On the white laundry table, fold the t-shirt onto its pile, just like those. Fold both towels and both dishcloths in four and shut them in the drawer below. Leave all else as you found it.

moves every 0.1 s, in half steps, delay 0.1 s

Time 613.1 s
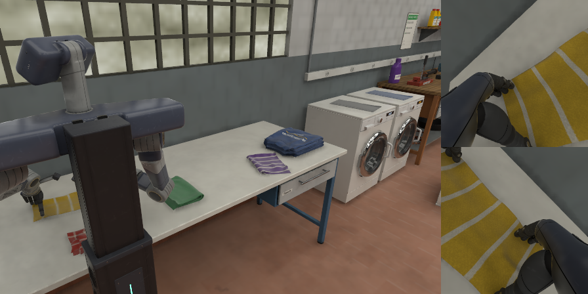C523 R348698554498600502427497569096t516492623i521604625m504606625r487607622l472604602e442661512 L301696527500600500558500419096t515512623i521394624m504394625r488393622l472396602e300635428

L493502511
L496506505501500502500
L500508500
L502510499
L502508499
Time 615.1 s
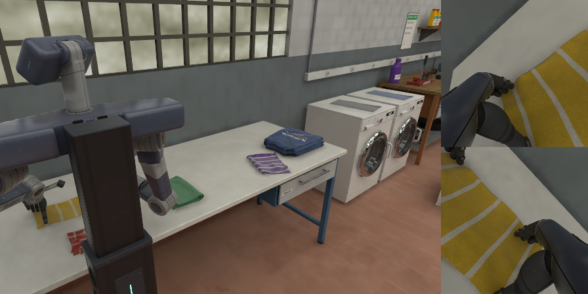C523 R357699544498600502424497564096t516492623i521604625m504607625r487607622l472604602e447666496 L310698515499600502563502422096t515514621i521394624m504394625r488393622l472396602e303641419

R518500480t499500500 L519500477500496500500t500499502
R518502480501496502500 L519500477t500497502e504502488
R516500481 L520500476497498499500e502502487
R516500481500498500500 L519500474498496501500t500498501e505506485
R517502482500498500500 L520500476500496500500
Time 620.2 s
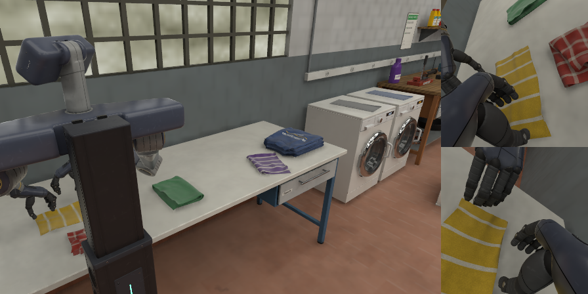C523 R330679536497600498413497451055t515512625i521582625m504582625r487583622l472584609e426643535 L326680495502600503436504423052t515486625i521420625m504418625r488417622l472416609e288608403

R478518476501494502500 L508518502498508501500
R478518476501494502500 L507516503498508501500
R477520477500494500500 L507518503500508500500
R475520475500496500500 L507518503500506500500
R475520475501494502500 L507518503500506500500
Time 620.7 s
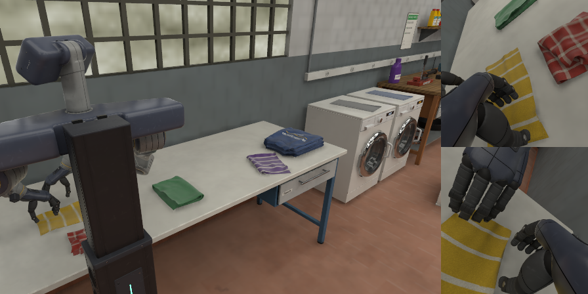C523 R322684529498600498417497444054t515512625i521582625m504582625r487583622l472584609e418642533 L328685496502600502429503430054t515488625i521419625m504418625r488417622l472416609e289613406

R475518475501494502500 L507518503500508500500
R477518477500494500500 L507516503501508502500
R478518476500494500500 L508516505501508502500
R477518474500494500500 L509518504498508501500
R478518479 L507516503498506501500e500506516
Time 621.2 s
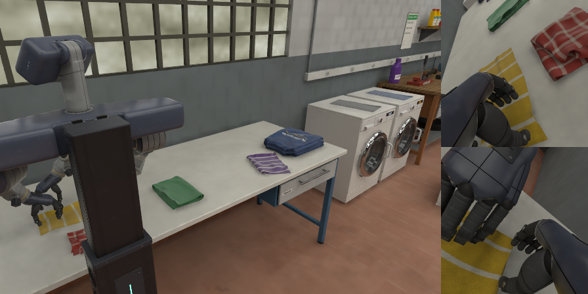C523 R315690523498600498421497439054t515512625i521582625m504582625r487583622l472584609e411641530 L329690497502600502424503435054t515488625i521419625m504418625r488417622l472416609e290617409

R487510487501498502500 L505508501500504500500e499502510
Re495494503
hold
R504498500500500500500 L502500499
hold
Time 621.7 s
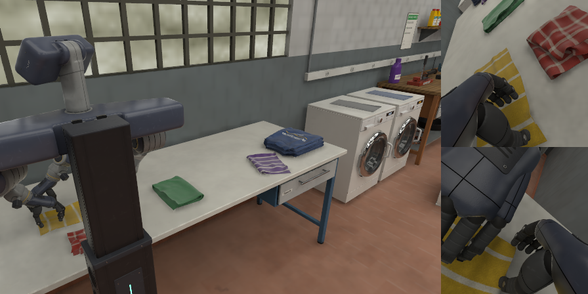C523 R311693520498600499422497438054t515512625i521582625m504582625r487583622l472584609e407639529 L329692497502600502422503438054t515488625i521419625m504418625r488417622l472416609e290617411

R502504499 L503504501
R502508499 L501508502
R503510501 L501510502
R503510501 L504512502
R502508499 L504512502
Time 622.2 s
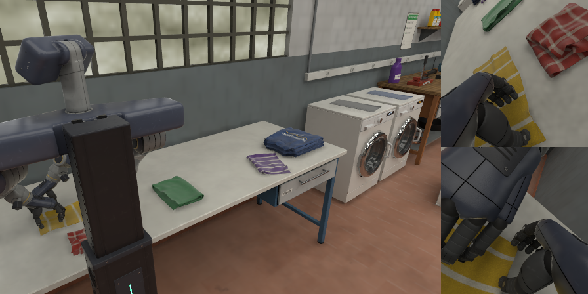C523 R311695520498600499422498438054t515512625i521582625m504582625r487583622l472584609e407640528 L329694497502600502422503438054t515488625i521419625m504418625r488417622l472416609e290619412

R503508498 L501510502
R503508498 L501508502
R503508501 L503506501
R503506501 L503506501
R503506498 L502506499
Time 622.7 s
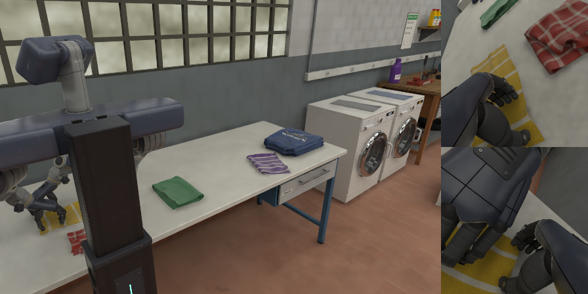C523 R311697520498600499422498438054t515512625i521582625m504582625r487583622l472584609e407640527 L329697498502600502422503438054t515488625i521419625m504418625r488417622l472416609e291621413

R503506498 L502506499
R503506501 L502506499
R503506501 L502506499
Rt500500499
hold
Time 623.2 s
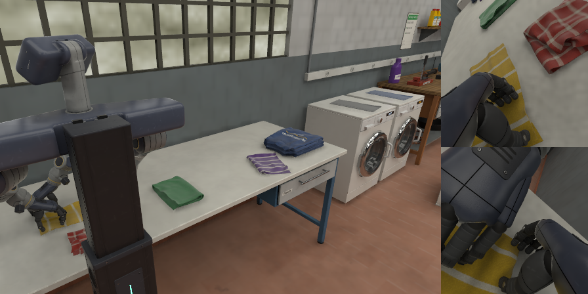C523 R311698520498600499422498438055t515512625i521582625m504582625r487583622l472584609e406640527 L329698498502600502422502438055t515488624i521419625m504418625r488417622l472416609e291621413

L502506499
Rt500502500i500498500m500498500r500498500l500498500 Lt500498500i500501500m500502500r500502500l500502500
Rt500506500i500497500r500494500l500494500 L502506499t500494500i500503500r500507500l500506500
R505504501t501513500i500494500m500497500r500494500 L503506501t501488499i500506500m500503500
R507504503t501519498i500491499m500495499r500495500l500496500 L504506502t501481498i500509499m500504499l500504500
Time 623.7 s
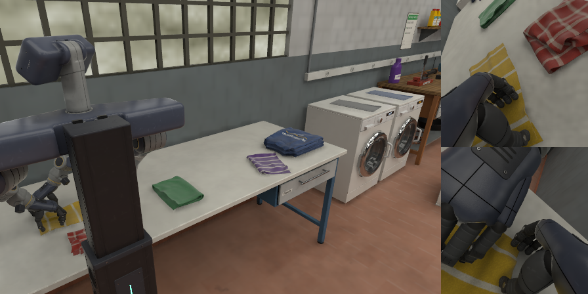C523 R311698520498600499422498438051t515514624i521580625m504580625r487579622l472580609e406640527 L329698498501600501422502438052t515487624i521421625m504420625r488422622l472420609e291621413

R507506503t501517498i500491499m500495499r500496500l500497500 L507506503t502481497i500509499m500505499r500503500l500503500
R508504502t501512498i500492499m500494499r500495500l500495500 Lt501486498i500508499m500506499r500505500l500505500
Rt500505499m500495500r500494500l500494500 L505504501t501495499m500505500r500507500l500506500
R505502501t499500500r500494500l500494500 L504502500t500501501r500506500l500506500
R507502503t499498501i500498500l500496500 L504502500m500503500r500505500l500505500
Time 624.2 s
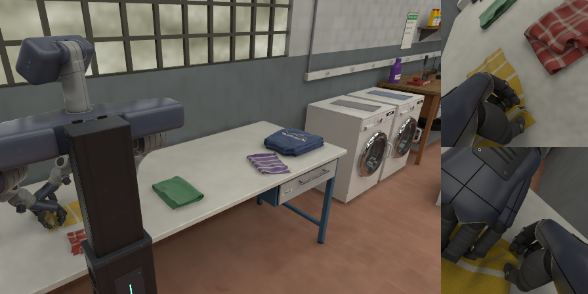C523 R312698520498600498422497438023t516532622i521569624m504572624r487571622l472572609e407641527 L330698499502600502422503438023t516467622i521431624m504428624r488430622l472427609e291622414

Rt499496501i500500501l500499500 L504502500t500504501r500501500l500502500
R508502502t499492502i500501501m500499501r500502500l500502500 L505502501t499508502i500498501m500501501r500497500l500498500
Rt499497501m500500501r500499500l500499500 Lt500503501i500498501m500499501r500501500l501501500
R507504503t500504500i500498500m500499500r500498500l500498500 L504502502t500497500i500501500
R507504503t501511498i500494499m500497499l500497500 L504504502t501491498i500505499m500502499
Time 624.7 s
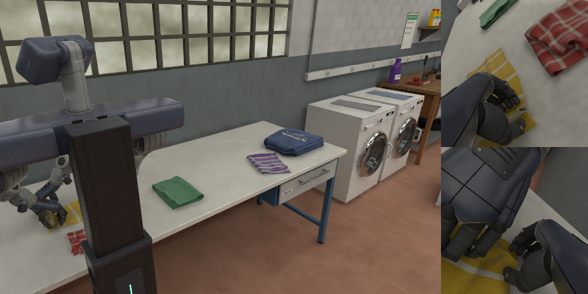C523 R313698521497600498422497438027t515528623i521570625m504571625r487568622l472570609e408641528 L331698499502600502422503438025t515471623i521431625m504430625r488432622l472430609e291622414

R507504503t501514497i500492498m500496499r500498500 Lt501488497i500507498m500503499r500502500l500502500
R507504503t501511497i500492498m500496499r500498500l500498500 L505502501t501489498i500506499m500503500
R508502505t501508498m500497500r500497500l500497500 L505502501t501493498i500505499m500503500r500502500l500502500
Ri500495500m500497500r500497500l500497500 L505500501t501495499i500504500r500502500l500502500
R507500503t500504499i500496500l501497500 L505500501i500504500m500503500r500503500l500503500
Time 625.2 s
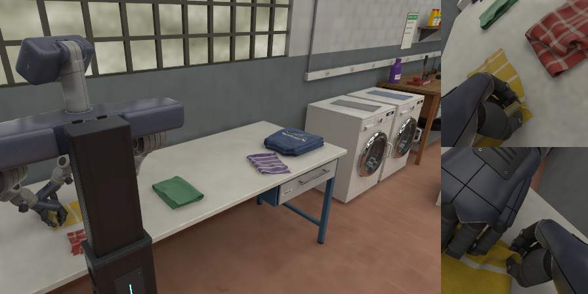C523 R314699522498600498422497438006t517542621i521562623m504565624r487564622l472566609e409642528 L332699500502600502422503438007t516458620i521438624m504434624r488435622l473433609e292622415

R507500503t500504499m500497500r500498500l501497500 L505502501t500497499
R507502503t500505499i500495499m500496500r500497500l500497500 L505502501t500496499i500504499m500503500r500503500l500503500
R507502503t500505498 L505502501t500495499i500504499r500503500
Rt500506498i500495499m500496499r500497500l500498500 L505502501m500502500l500502500
R507502503t500507498i500494499l500498500 L505502501e498496508
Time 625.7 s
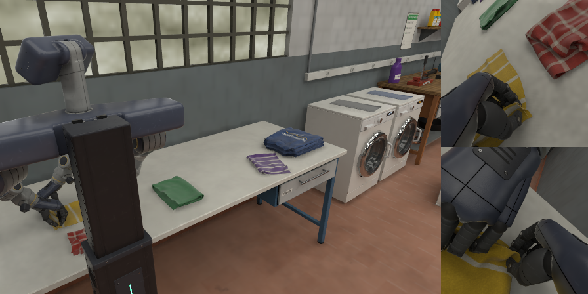C523 R315698522498600498422497438004t517543621i521560624m504563625r487560622l472562609e409642528 L332698501502600502422503438003t516457621i521440624m504437624r488439622l473437609e292622416

R507502503 L505502501t501494498i500505499m500502500r500502500l500502500
R507502503i499494498m500496499r500499500 L505502501
R507502503t500508497i499494498m500495499r500498500l500499500 L505502501
R507502503 L505502501t501493498i499506498m500502499r500502499l500501500
R507502503i500494498l500499500 L507502503
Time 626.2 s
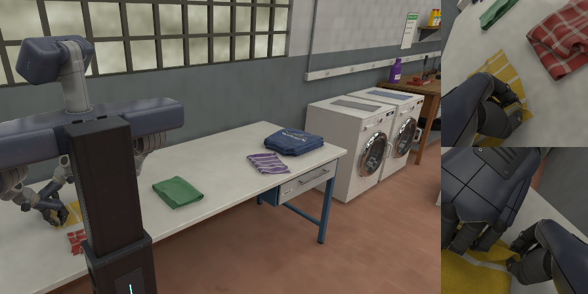C523 R315698523498600498422497438002t517543622i521559624m504562625r487557622l472560609e410642528 L333698501502600502422503438002t516457621i521441624m504438624r488441622l472439609e291621417

Rl500499500 L505502501
R505502501
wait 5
R507496503 L505496501
R509492504 L509492504
R509488504 L510488505
